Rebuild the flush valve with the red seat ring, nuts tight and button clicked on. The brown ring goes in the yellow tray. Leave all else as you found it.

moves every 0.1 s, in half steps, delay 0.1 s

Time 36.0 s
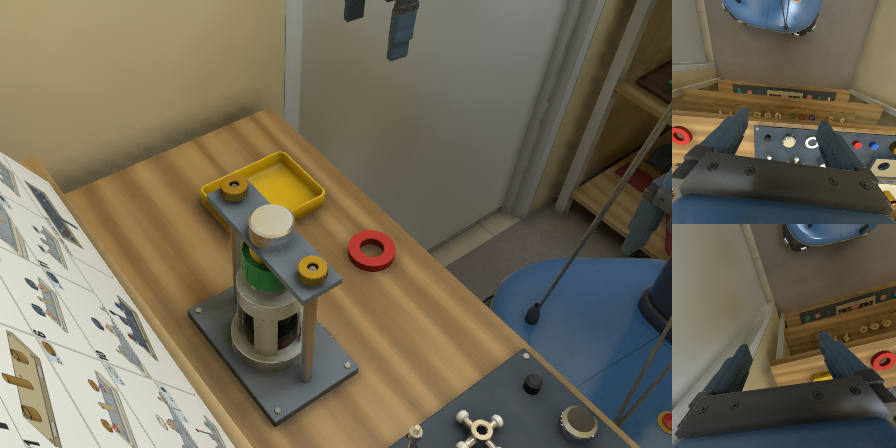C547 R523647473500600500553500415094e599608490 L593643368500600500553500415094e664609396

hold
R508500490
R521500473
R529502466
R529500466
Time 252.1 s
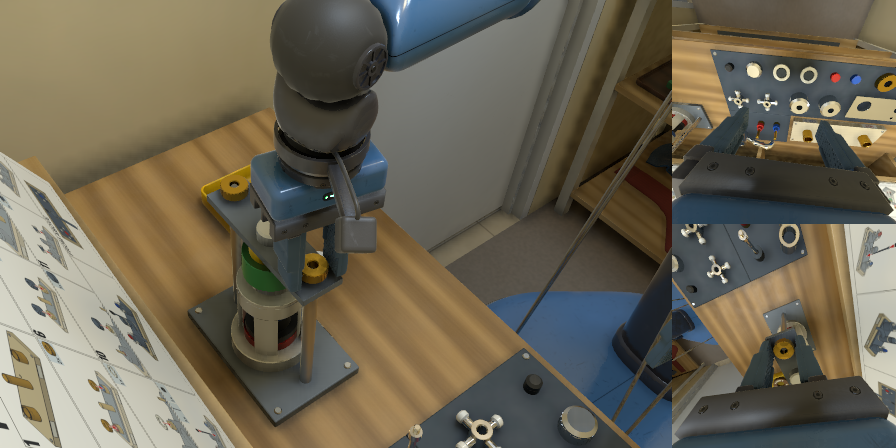C547 R503629356500600500416500446032e557572415 L584633327477596485553500415094e657612375

R501502502502390499500
R500502500502392499500
R501500497500392500500
R502500499500392500500
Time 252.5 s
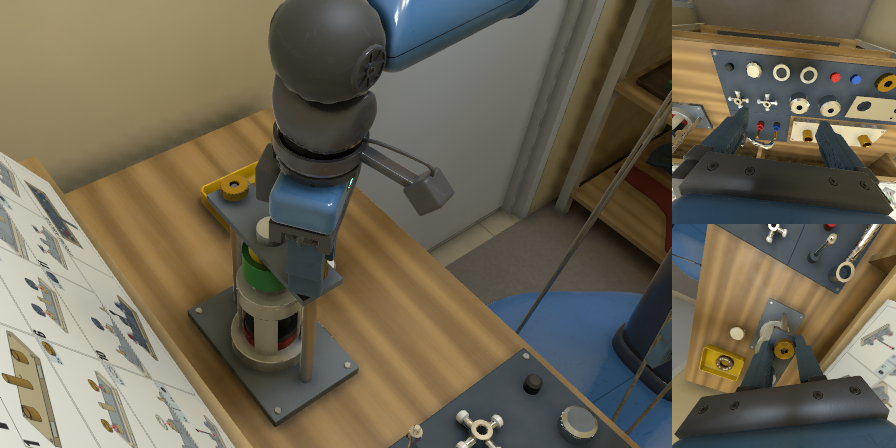C547 R503630355500600500483500401032e557571415 L584633327477596485553500415094e657612375

R501500502500390500500
R501500502500390500500
R500500500500392500500
R500500500500392500500
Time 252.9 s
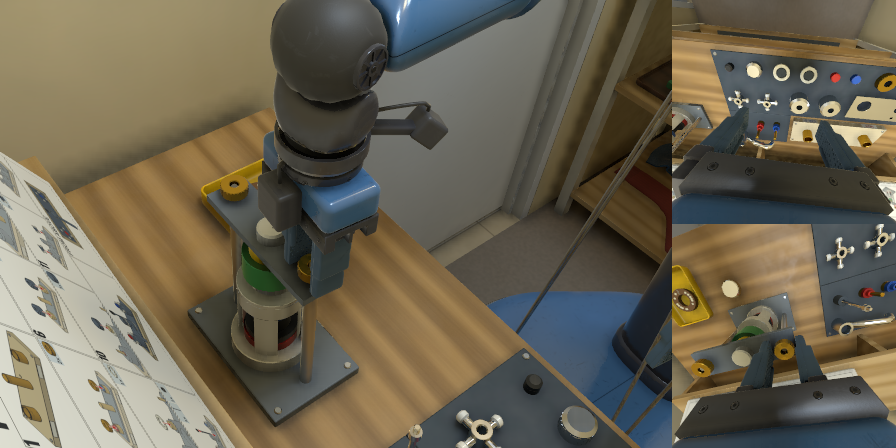C547 R504630356500600500563500422032e557572415 L584633327477596485553500415094e657612375

R500500500500392500500
R500502500500392500500
R500500500500392500500
R501500502500390500500
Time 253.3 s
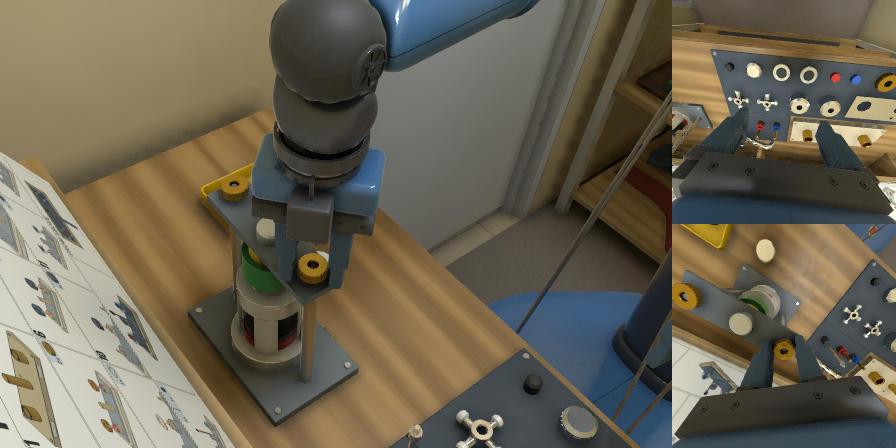C547 R503630355500600500600500494032e557572415 L584633327477596485553500415094e657612375

R501500502500390500500
R500502500500392500500
R500500500500392500500
R500500500500392500500
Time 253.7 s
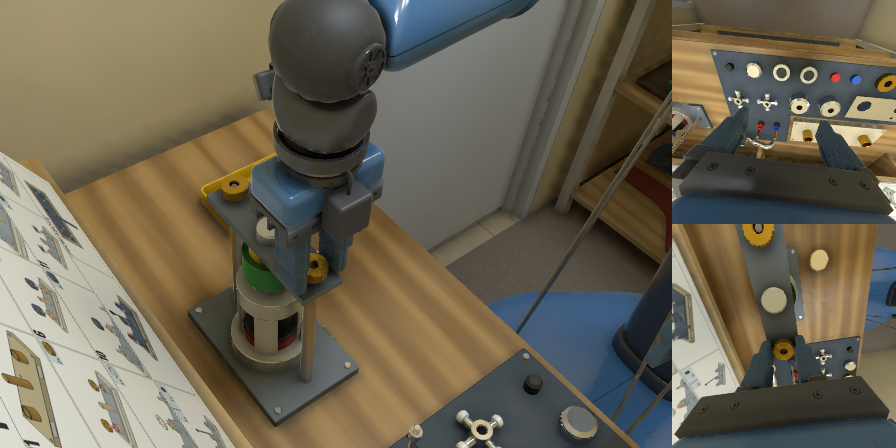C547 R503630356500600500571500570032e557572415 L584633327477596485553500415094e657612375

R500500500500392500500
R500500500500392500500
R500500500500390500500
R500500500498390501500
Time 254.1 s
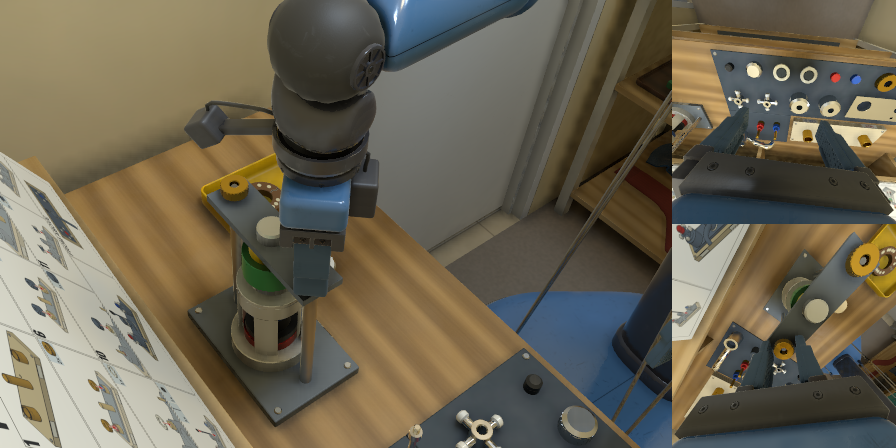C547 R503630356500600500496500600032e556571415 L584633327477596485553500415094e657612375

R501500502498400501500
R501502502500438500500
hold
hold
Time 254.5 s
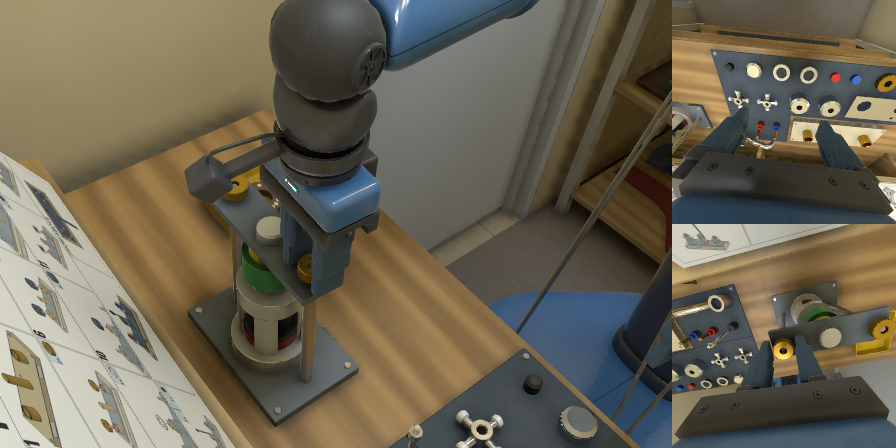C547 R503630356500600500441500580032e557572415 L584633327477596485553500415094e657612375

R500500500500500500481
hold
hold
hold
hold
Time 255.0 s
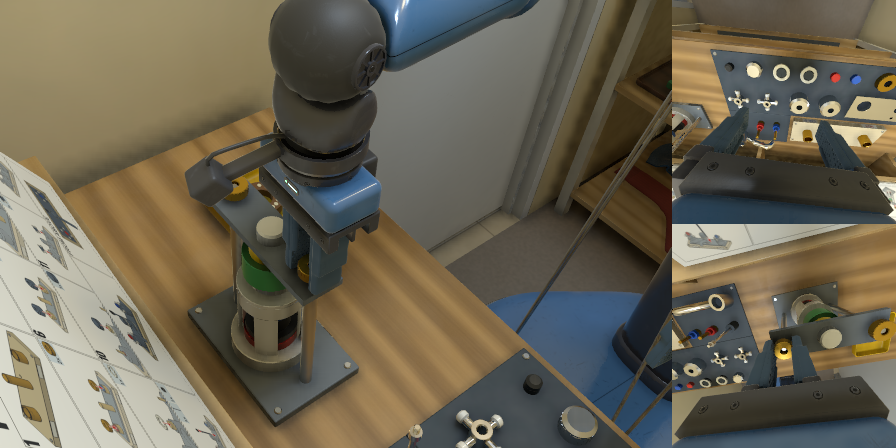C547 R503630355500600500440500580024e557572415 L584633327477596485553500415094e657612375

hold
R500500500500546500500
R500500500500594500500
R500500500500608500500
R501500502500608500500
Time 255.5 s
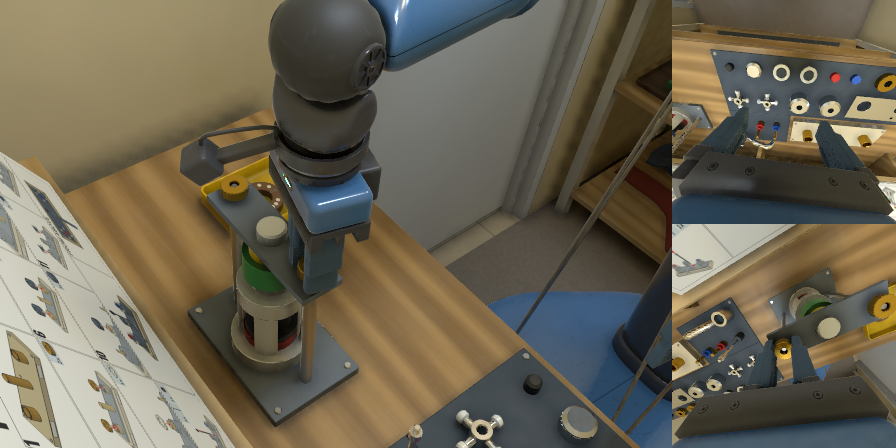C547 R503630355500600500472500596023e557572415 L584633327477596485553500415094e657612375

R501500502500608500500
R501500502500608500500
R501500502500610500500
R501500502500610500500
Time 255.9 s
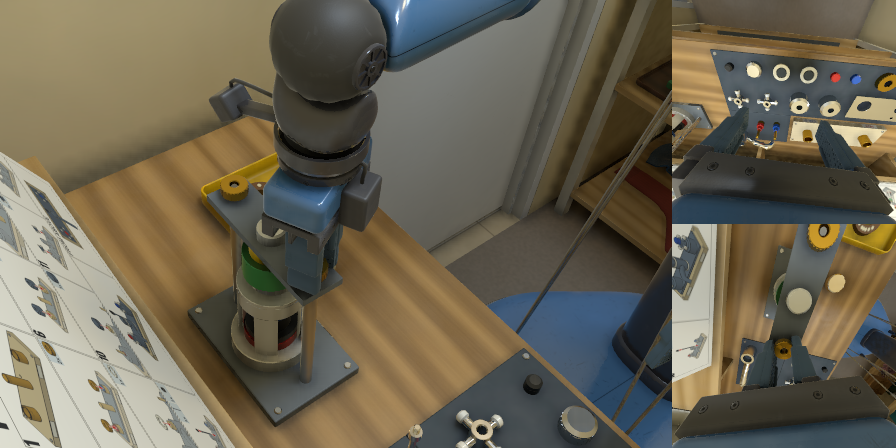C547 R503630355500600500552500585023e557572415 L583633327477596485553500415094e657612375

R501500502500608500500
R501500502500608500500
R501500502500608500500
R501500502500608500500
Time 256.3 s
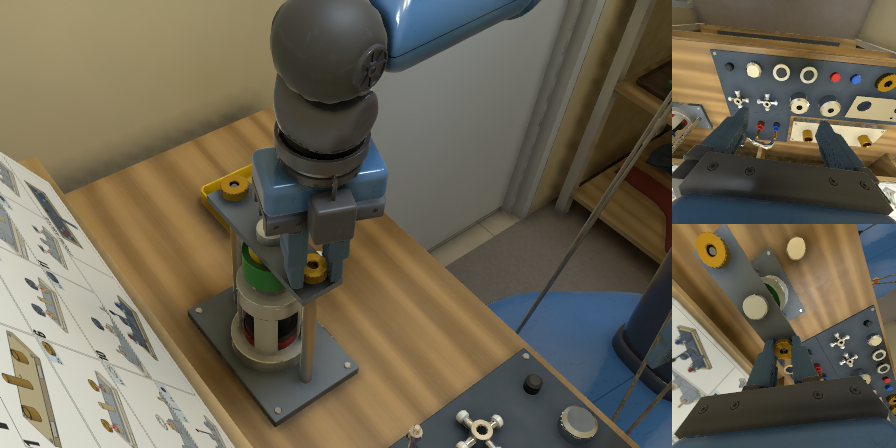C547 R503630355500600500598500518023e557572415 L583633327477596485553500415094e657612375

R501500502500610500500
R501500502500610500500
R501500502500608500500
R501500502500608500500
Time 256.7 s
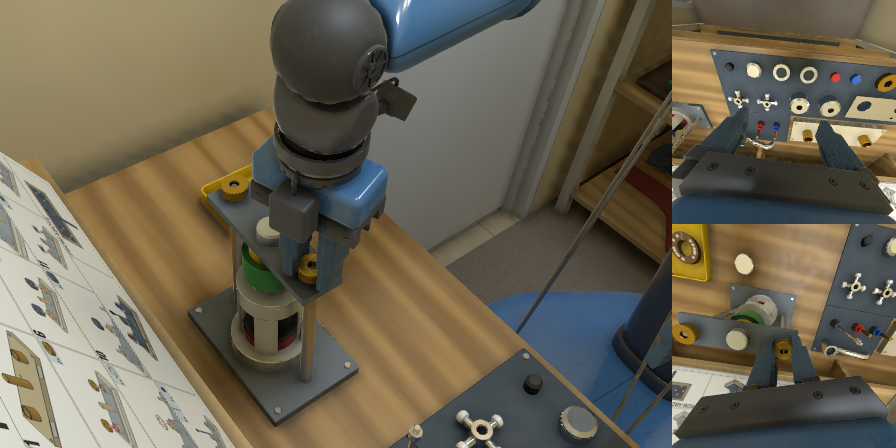C547 R503630355500600500579500439023e557572415 L583633327477596485553500415094e657612375

R501500502500610500500
R501500502500610500500
R501500502500608500500
R501500502500608500500
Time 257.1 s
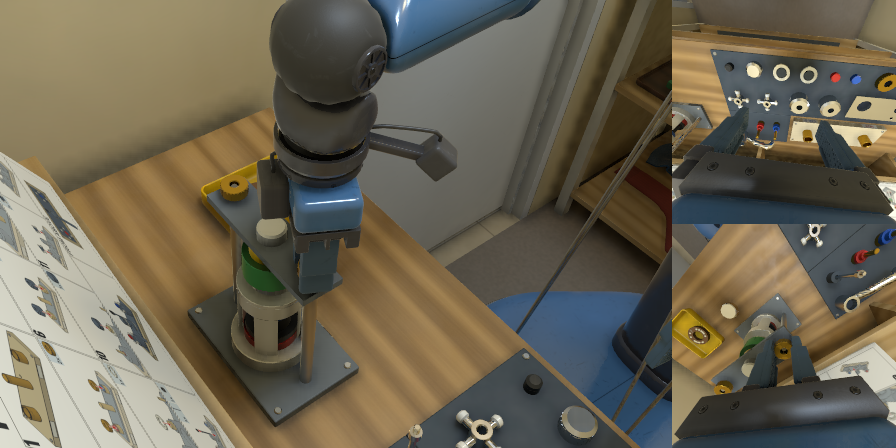C547 R503630355500600500508500400023e557572415 L584633327477596485553500415094e657612375

R501500502500608500500
R501500502500610500500
R501498502500610500500
R501498502500608500500
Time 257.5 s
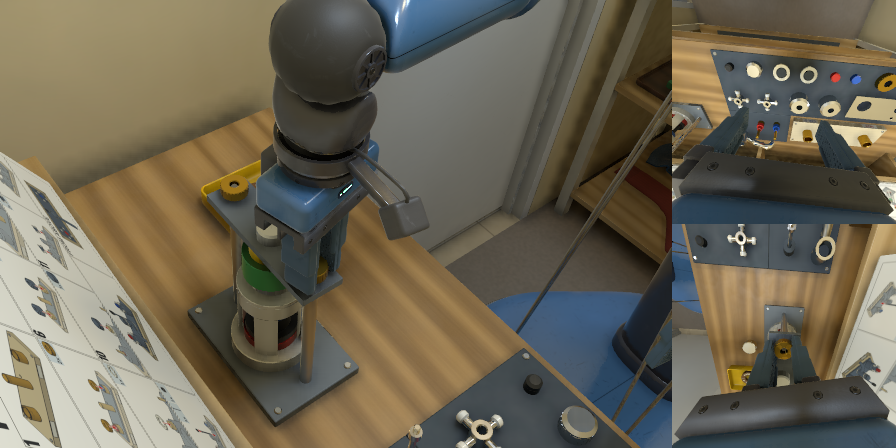C547 R503630355500600500431500427023e557572415 L584633327477596485553500415094e657612375

R501498502500608500500
R501498502500608500500
R501498502500610500500
R501498502500602500510
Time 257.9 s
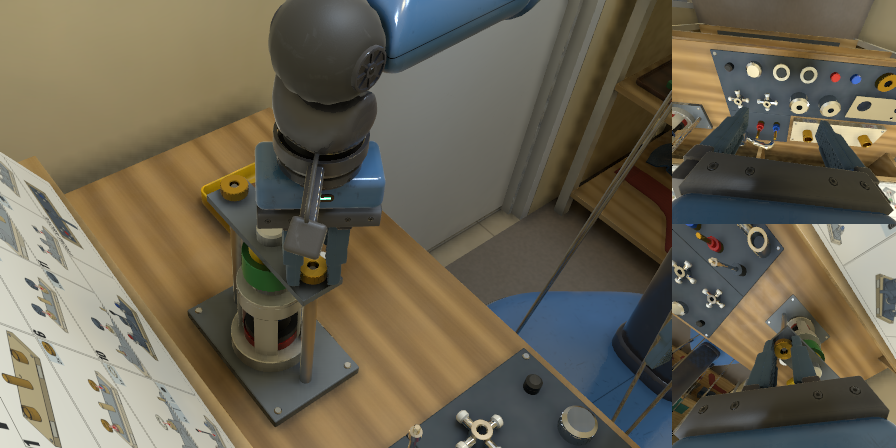C547 R503630355500600500400500502023e557572415 L583633327477596485553500415094e657612375

R500498500500562500500
R500498500500520500500
hold
R501500502500500500500
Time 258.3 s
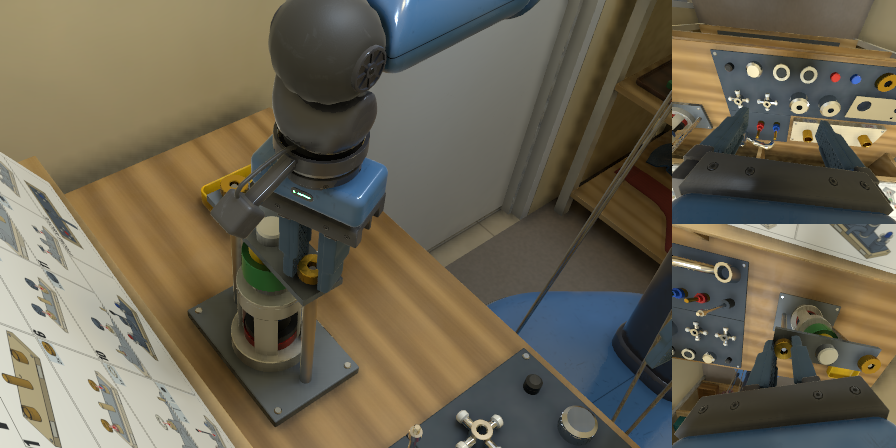C547 R503630355500600500413500549029e557572415 L584633327477596485553500415094e657612375

hold
R500502500500492500500
R500500500500454500500
R500500500500412500500
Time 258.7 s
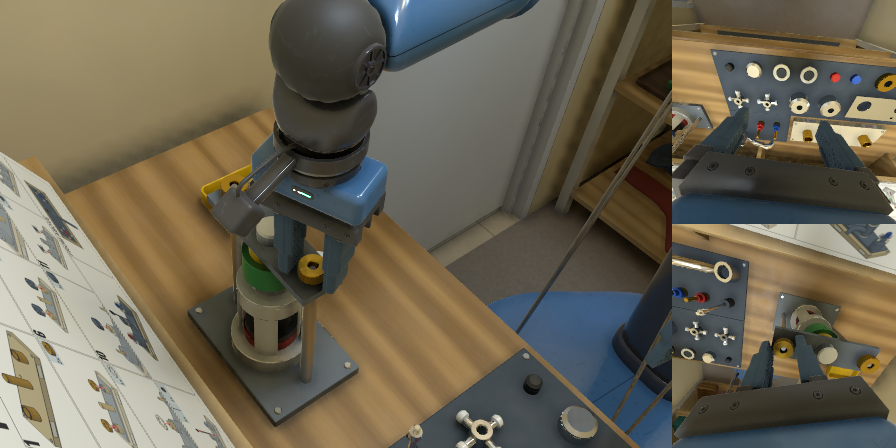C547 R503630356500600500412500547033e557572415 L584633327477596485553500415094e657612375

R500500500500394500500
R500500500500392500500
R503500501500392500500
R503500501500392500500
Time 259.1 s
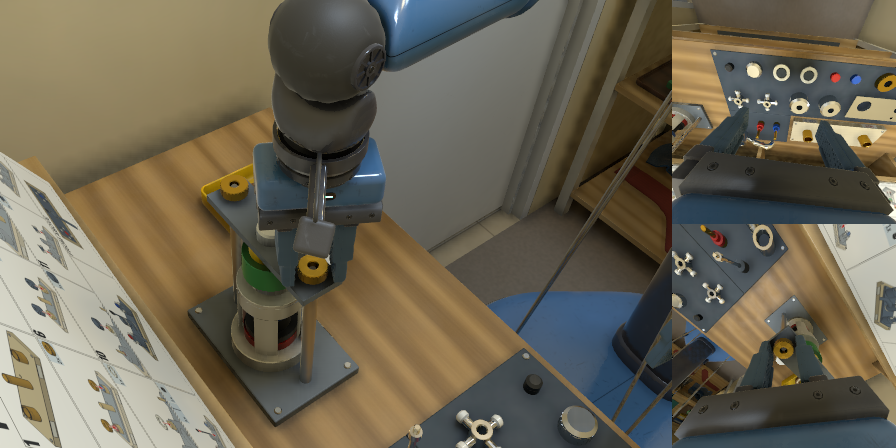C547 R503630355500600500403500475033e557571415 L584633327477596485553500415094e657612375

R500502500500392500500
R500500500500390500500
R500500500500390500500
R500500500500392500500
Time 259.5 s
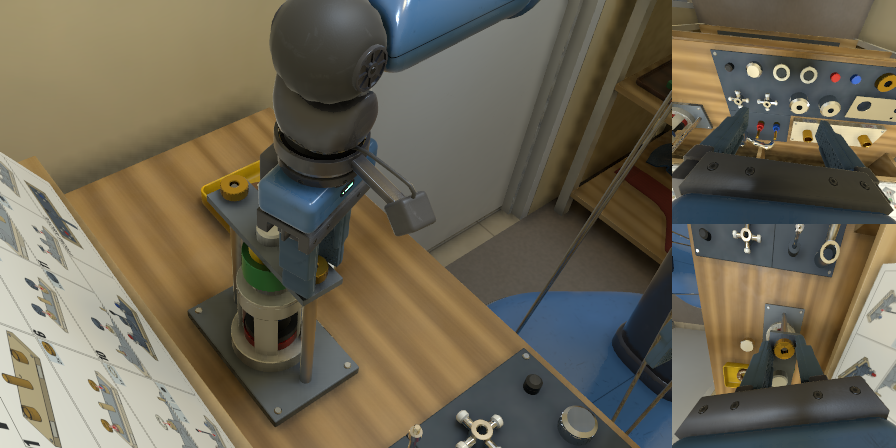C547 R503630355500600500454500411033e557572415 L584633327477596485553500415094e657612375

R500500500500392500500
R500500500500392500500
R501502502500392500500
R501502502500392500500
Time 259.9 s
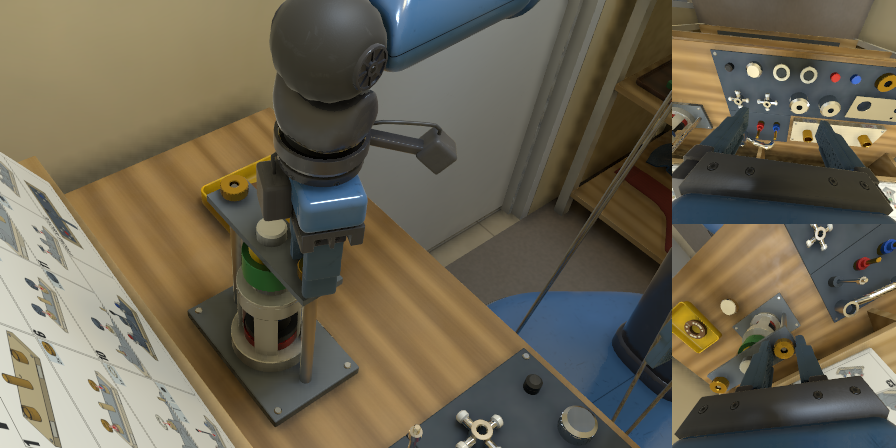C547 R503629355500600500535500406033e557572415 L584633327477596485553500415094e657612375

R500500500500390500500
R500500500500390500500
R500500500500392500500
R500500500500392500500
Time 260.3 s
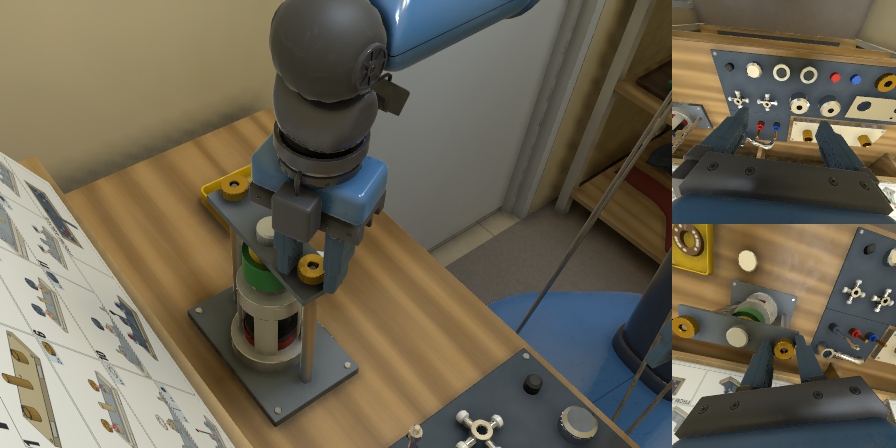C547 R503630355500600500593500464033e557572415 L584633327477596485553500415094e657612375

R500500500500392500500
R501500502500392500500
R501500502500392500500
R500502500500392500500
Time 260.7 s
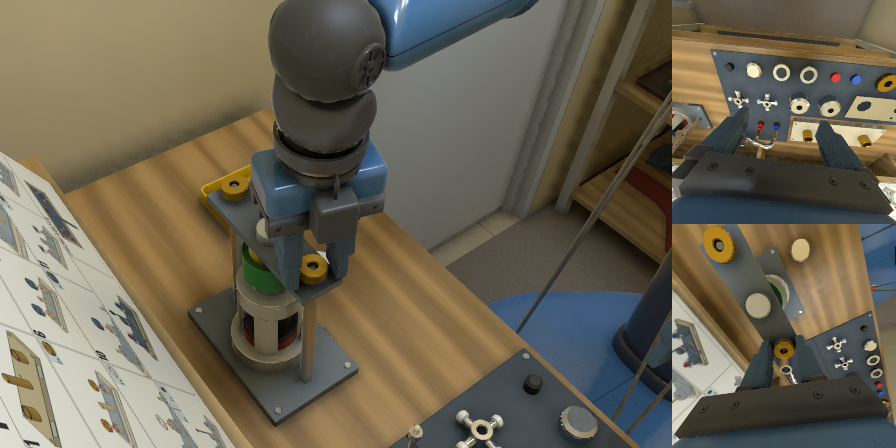C547 R503629356500600500590500545033e557572415 L584633327477596485553500415094e657612375

R500502500500390500500
R500500500500390500500
R500500500500392500500
R500500500498392501500
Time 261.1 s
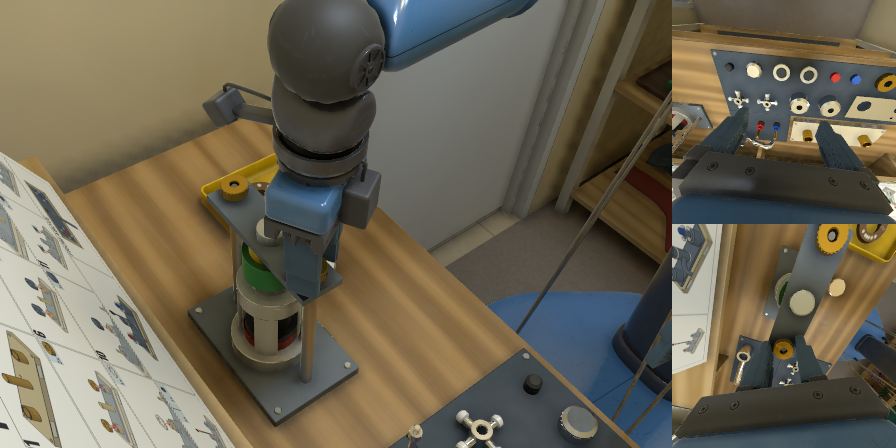C547 R503630356500600500526500596033e556571415 L584633327477596485553500415094e657612375

R500500500498392501500
R501500502500398500500
R500500500500438500500
R502500499500480500500
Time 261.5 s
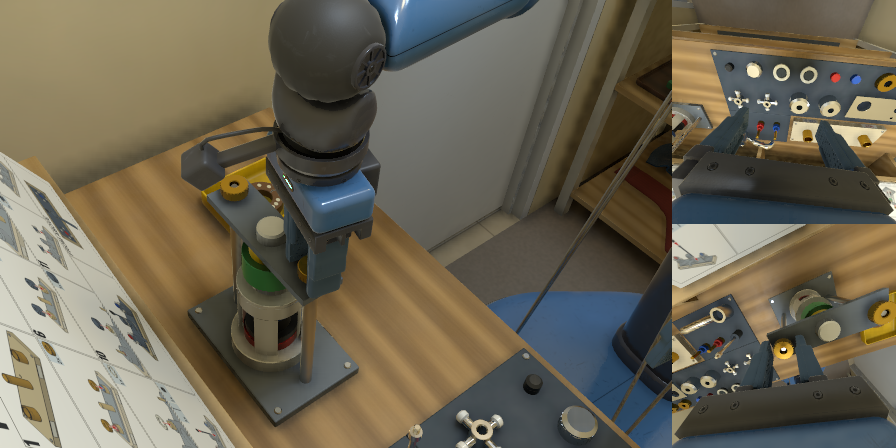C547 R503630356500600500448500586033e557572415 L584633327477596485553500415094e657612375

hold
R500502500500500500481
hold
hold
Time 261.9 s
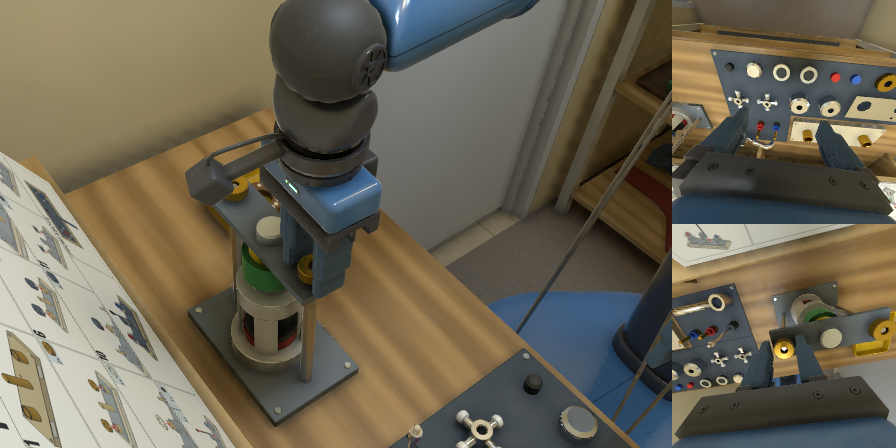C547 R504630355500600500441500580033e557572415 L584633327477596485553500415094e657612375

hold
hold
hold
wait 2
R501500502500546500500
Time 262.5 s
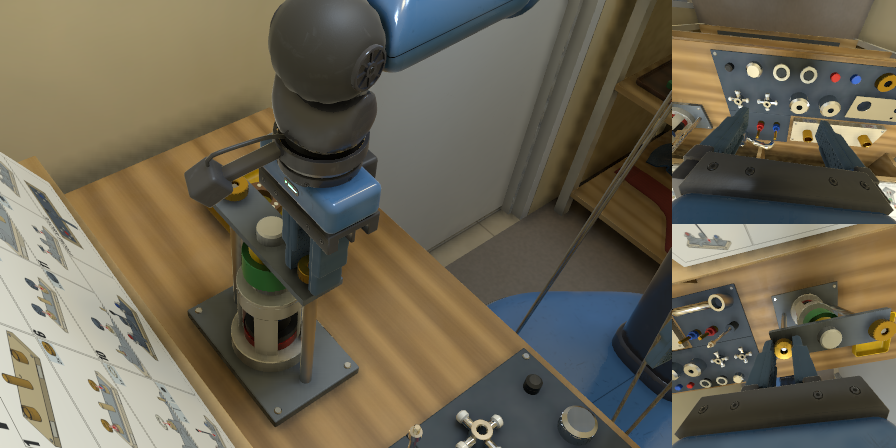C547 R503630355500600500441500580025e557572415 L584633327477596485553500415094e657612375

R501500502500592500500
R501500502500608500500
R501500502500610500500
R501500502500608500500
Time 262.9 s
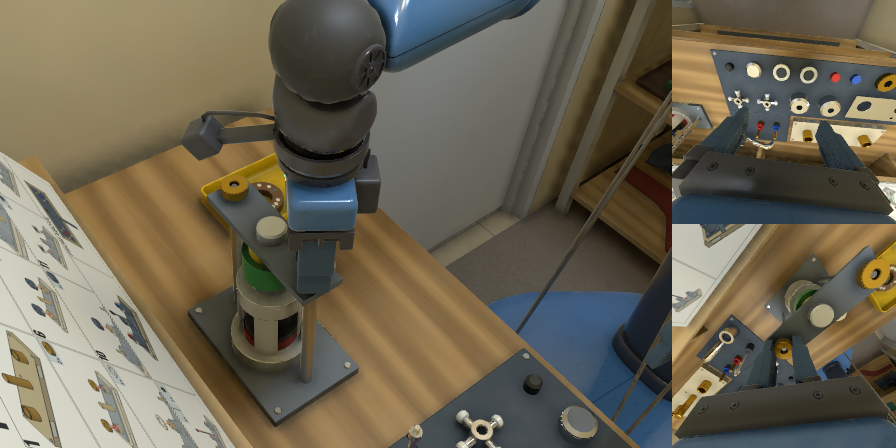C547 R503630355500600500503500600025e557572415 L583633327477596485553500415094e657612375

R501500502500608500500
R501500502500608500500
R501500502500610500500
R501500502500610500500
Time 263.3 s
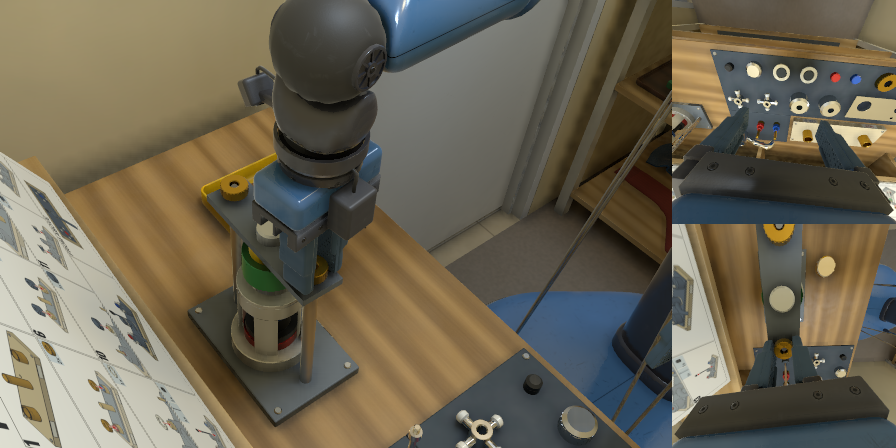C547 R503630355500600500576500565025e557572415 L584633327477596485553500415094e657612375

R501500502500608500500
R501500502500608500500
R501498502500610500500
R501498502500610500500
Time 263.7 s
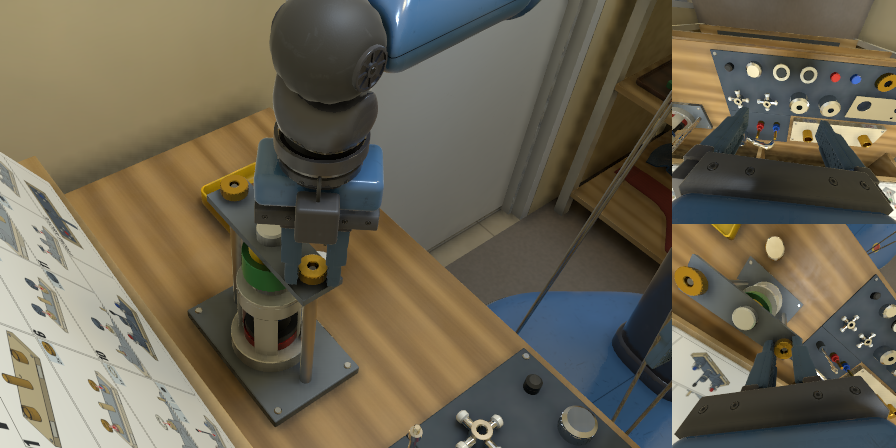C547 R503630355500600500599500487025e557572415 L584633327477596485553500415094e657612375

R501498502500608500500
R501498502500608500500
R501498502500610500500
R501498502500608500500
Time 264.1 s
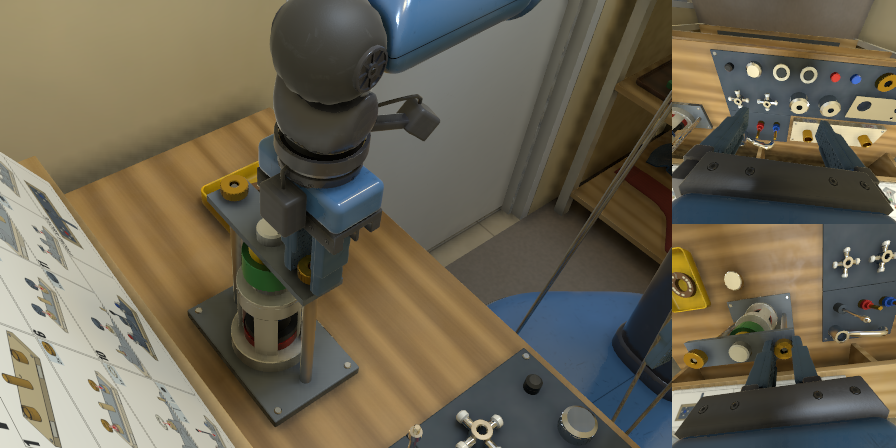C547 R503630355500600500557500418025e557572415 L583633327477596485553500415094e657612375

R501498502500608500500
R501498502500610500500
R501498502500610500500
R501498502500608500500
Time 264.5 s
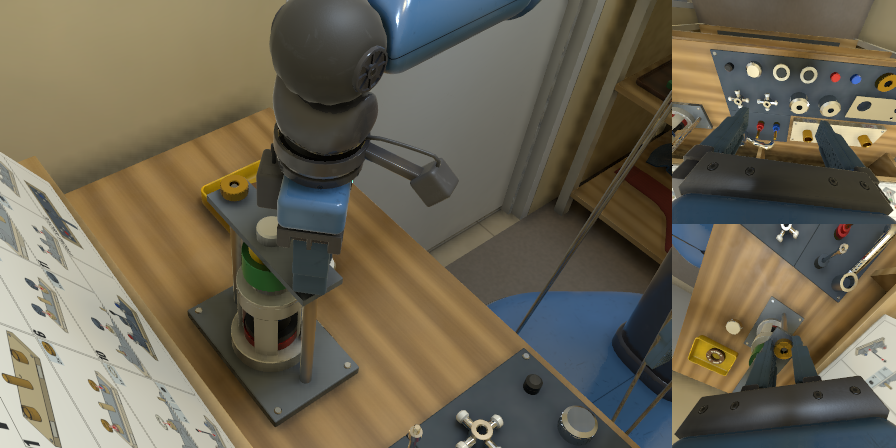C547 R503630355500600500477500403025e557572415 L583633327477596485553500415094e657612375

R501498502500608500500
R501498502500610500500
R501498502500610500500
R501498502500608500500
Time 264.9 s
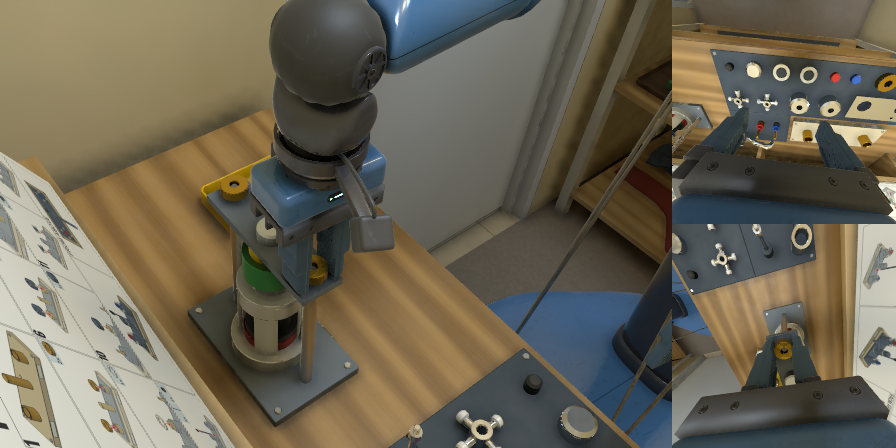C547 R503630355500600500412500452025e557572415 L583633327477596485553500415094e657612375

R501498502500608500500
R501498502500610500500
R501498502500602500510
R501498502500562500508
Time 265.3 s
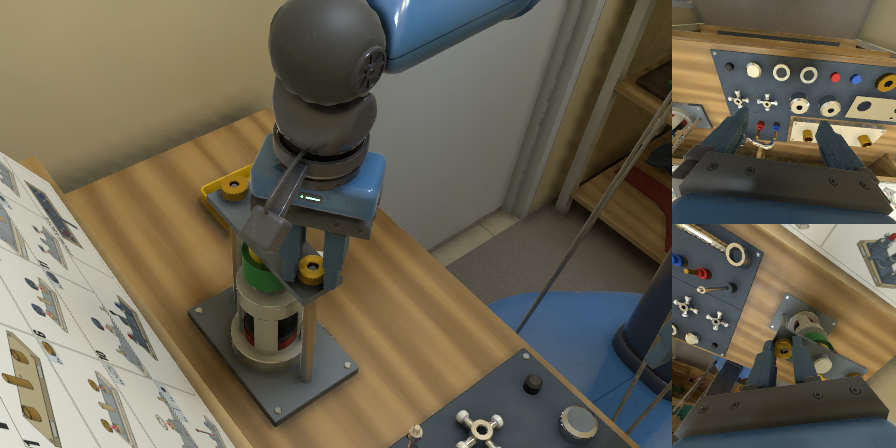C547 R503630355500600500405500532025e557572415 L583633327477596485553500415094e657612375

R501498502500522500500
hold
hold
hold
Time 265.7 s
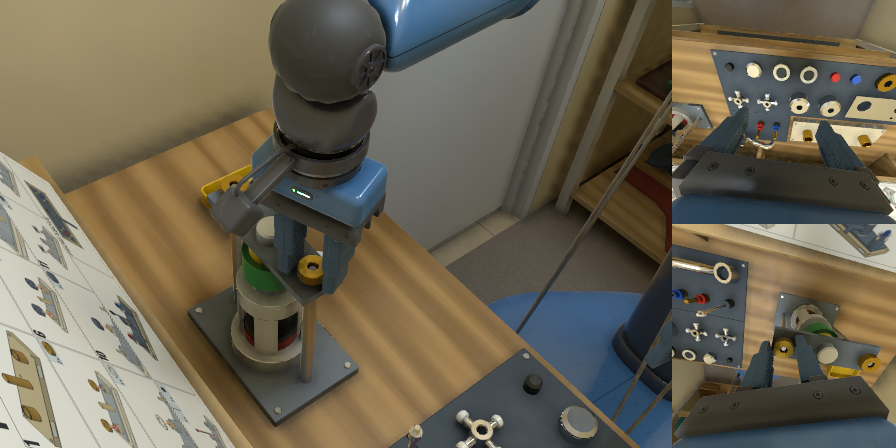C547 R503630356500600500413500550033e557572415 L584633327477596485553500415094e657612375

R500500500500492500500
R500500500500452500500
R500500500500412500500
R500502500500394500500
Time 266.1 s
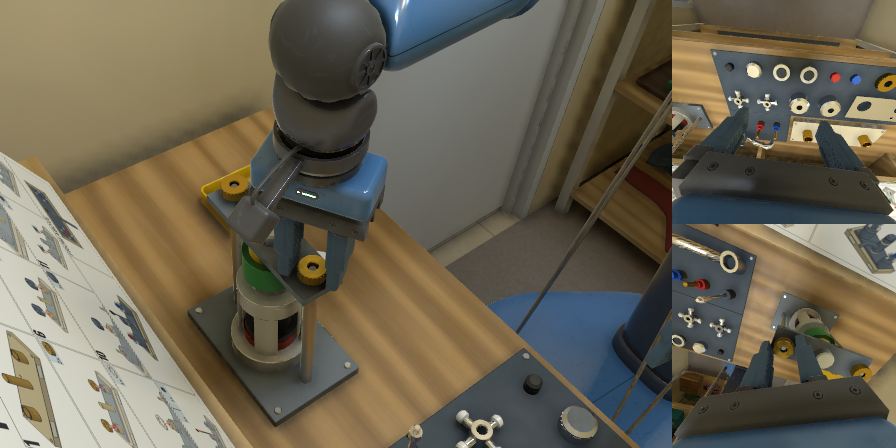C547 R503630356500600500403500526033e557572415 L584633327477596485553500415094e657612375

R500500500500392500500
R500500500500392500500
R502500499500390500500
R502500499500390500500
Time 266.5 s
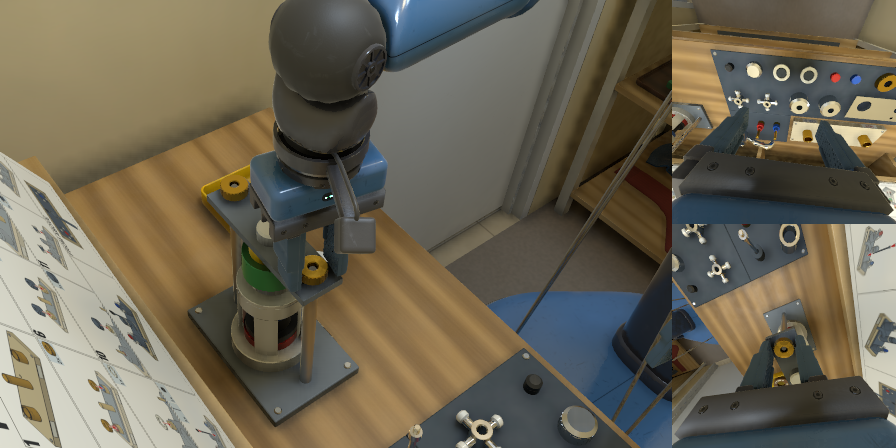C547 R503630356500600500416500446033e557572415 L584633327477596485553500415094e657612375

R500500500500392500500
R501502502500392500500
R501502502500392500500
R500500500500392500500
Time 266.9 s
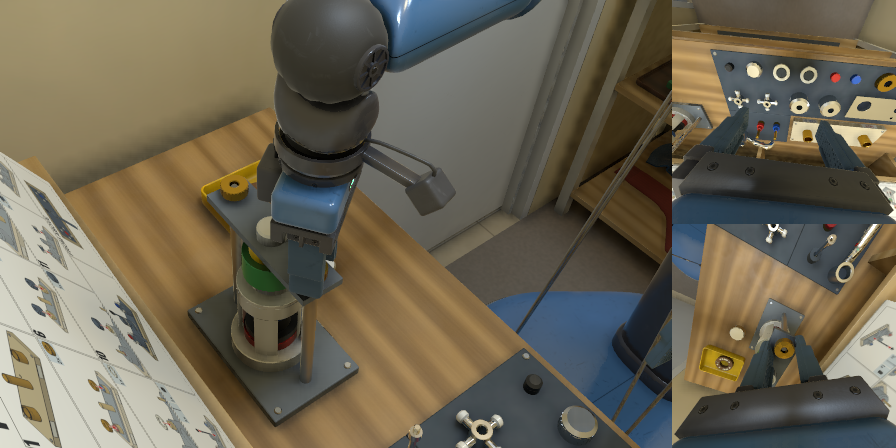C547 R504630356500600500484500401033e557572415 L584633327477596485553500415094e657612375

R500500500500392500500
R500500500500390500500
R500500500500390500500
R500500500500392500500
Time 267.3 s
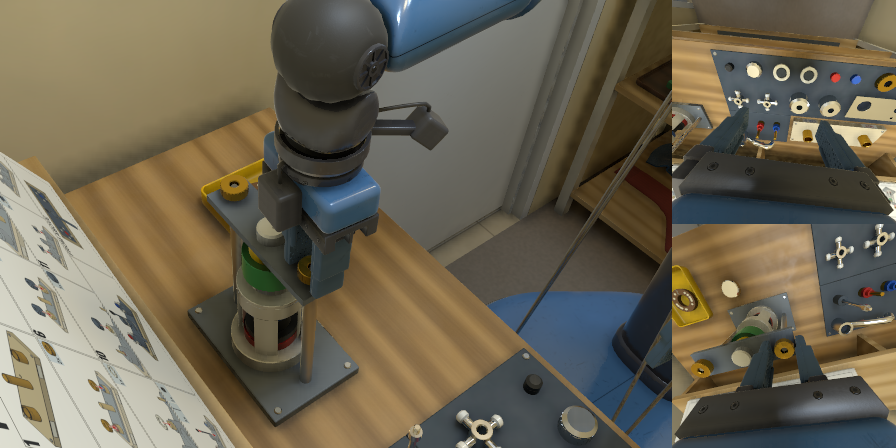C547 R503630355500600500563500422033e557572415 L584633327477596485553500415094e657612375

R501500502500392500500
R500500500500392500500
R500502500500392500500
R500500500500390500500
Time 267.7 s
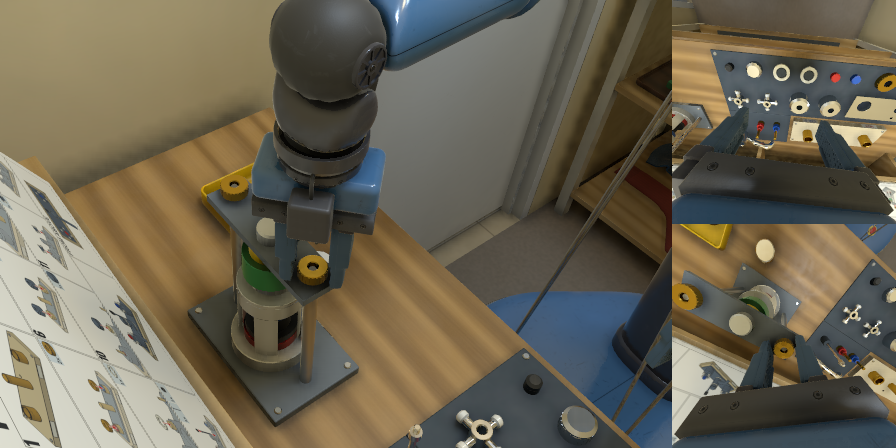C547 R503630355500600500600500494033e557572415 L584633327477596485553500415094e657612375

R501500502501390502500
R500500500501392502500
R500502500500392500500
R500500500500392500500
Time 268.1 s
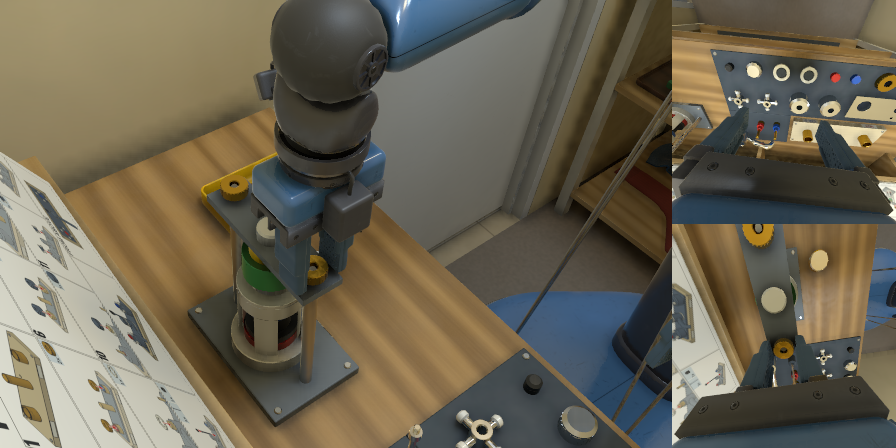C547 R503630355500600500571500570033e557572415 L584633327477596485553500415094e657612375

R501500502500392500500
R500500500500390500500
R500500500500390500500
R500500500500392500500
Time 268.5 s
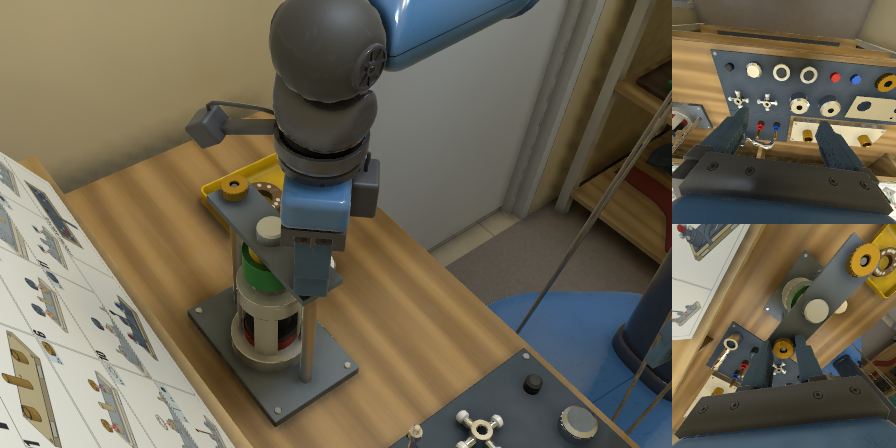C547 R503630355500600500495500600033e557572415 L584633327477596485553500415094e657612375

R500502500500400500500
R500500500500438500500
R501500502500478500500
hold
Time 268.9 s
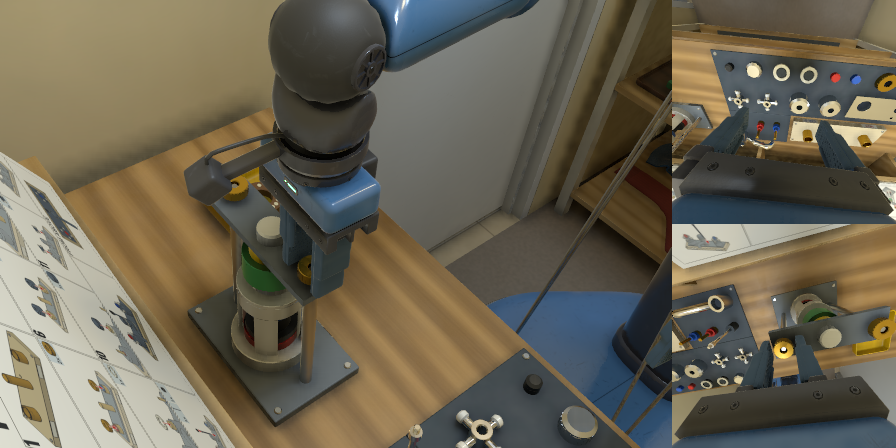C547 R503629355500600500441500580033e557572415 L584633327477596485553500415094e657612375

R500502500500502500481
hold
hold
hold
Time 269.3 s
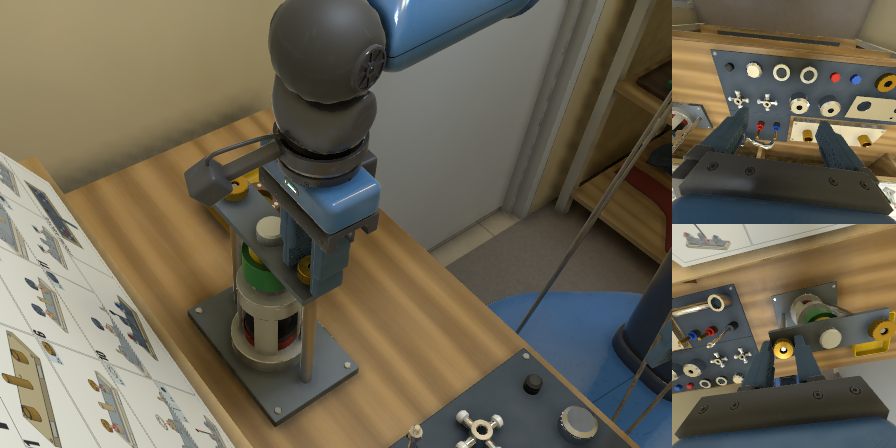C547 R503630355500600500441500581024e557572415 L584633327477596485553500415094e657612375

R501500502
hold
hold
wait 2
R501500502500546500500
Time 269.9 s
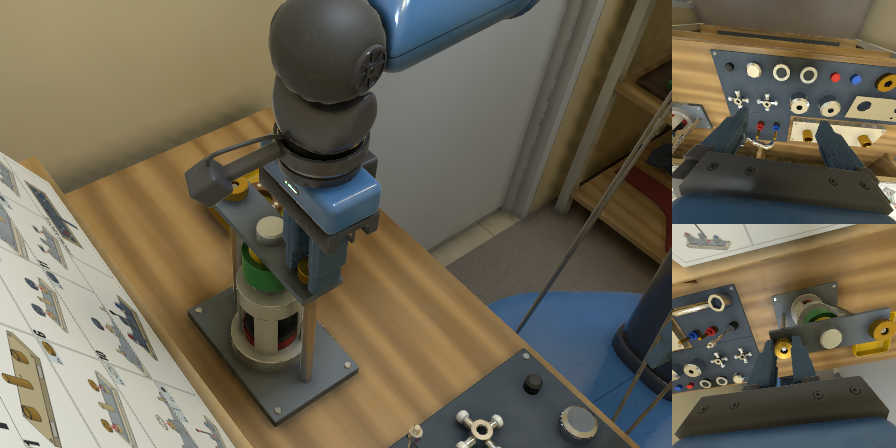C547 R503630355500600500441500581023e557572415 L584633327477596485553500415094e657612375

R501500502500592500500
R501500502500606500500
R501500502500608500500
R501500502500610500500
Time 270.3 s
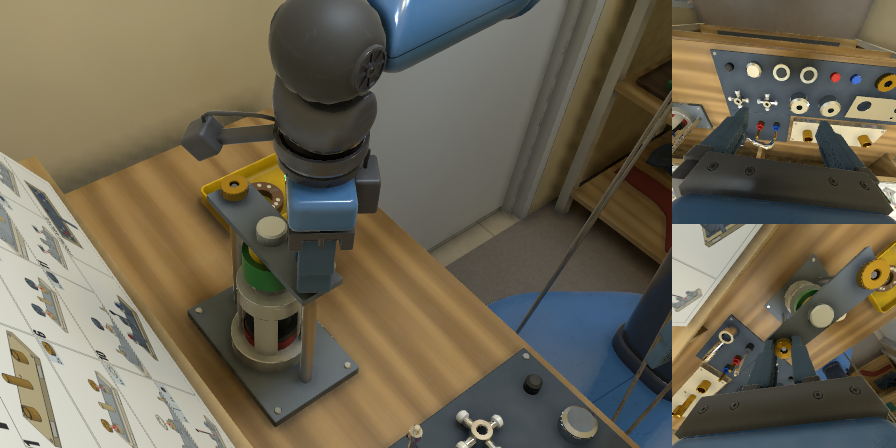C547 R503630355500600500502500600023e557572415 L583633327477596485553500415094e657612375

R501500502500610500500
R501500502500608500500
R501500502500608500500
R501500502500608500500
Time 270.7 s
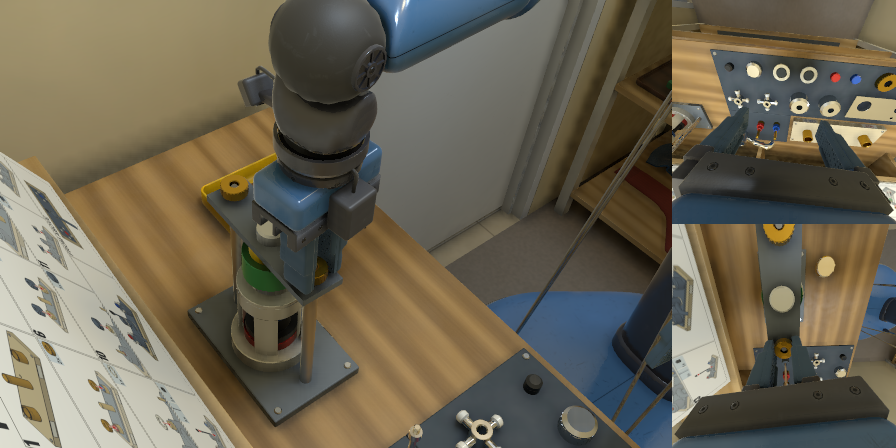C547 R503630355500600500576500565023e557572415 L584633327477596485553500415094e657612375

R501500502500610500500
R501498502500610500500
R501498502500608500500
R501498502500608500500
